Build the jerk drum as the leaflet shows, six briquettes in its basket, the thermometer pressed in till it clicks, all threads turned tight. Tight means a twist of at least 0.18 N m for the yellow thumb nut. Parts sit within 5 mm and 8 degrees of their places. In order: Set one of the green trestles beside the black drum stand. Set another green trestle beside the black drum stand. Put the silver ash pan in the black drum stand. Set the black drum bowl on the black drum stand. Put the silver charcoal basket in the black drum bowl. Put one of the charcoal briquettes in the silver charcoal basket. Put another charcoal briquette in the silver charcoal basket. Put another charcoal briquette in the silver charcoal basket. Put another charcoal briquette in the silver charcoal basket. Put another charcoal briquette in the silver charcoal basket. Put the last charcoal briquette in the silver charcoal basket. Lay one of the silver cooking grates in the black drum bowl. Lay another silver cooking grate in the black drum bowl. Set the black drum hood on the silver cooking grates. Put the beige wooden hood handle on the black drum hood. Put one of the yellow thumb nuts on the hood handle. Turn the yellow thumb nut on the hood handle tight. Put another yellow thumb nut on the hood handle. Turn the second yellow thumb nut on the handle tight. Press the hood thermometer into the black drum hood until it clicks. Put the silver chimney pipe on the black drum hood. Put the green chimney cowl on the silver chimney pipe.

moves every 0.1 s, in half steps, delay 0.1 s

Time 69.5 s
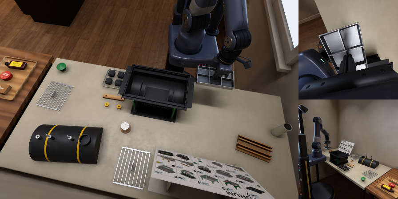C562 R578667366501600500480500402002e562549424

R389486498
R389492498
R387498498
R387502498
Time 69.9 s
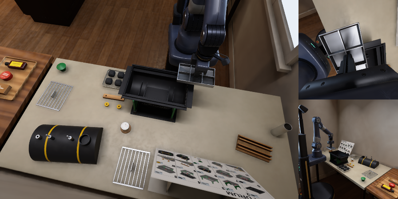C562 R554664366501600500480500402002e558548428

R387504496
R389508496500498502500
R387512496
R387516498
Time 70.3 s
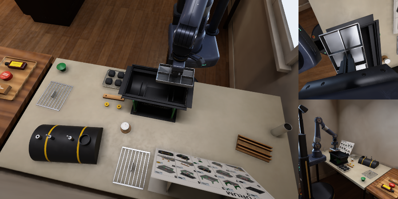C562 R530665366501600500481500402002e554549423

R389520498
R397522497
R415524496
R443522497
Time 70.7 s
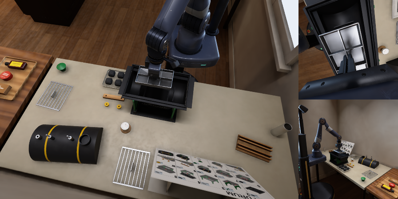C562 R507669365501600500481500402002e543552414

R471514497
R490506499
hold
hold
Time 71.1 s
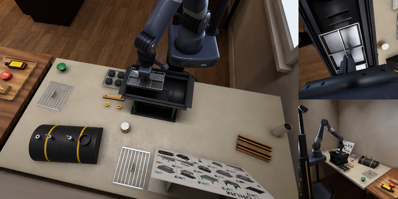C562 R499673365500600500481500402002e537554410

hold
hold
hold
R502500500
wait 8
R518510498
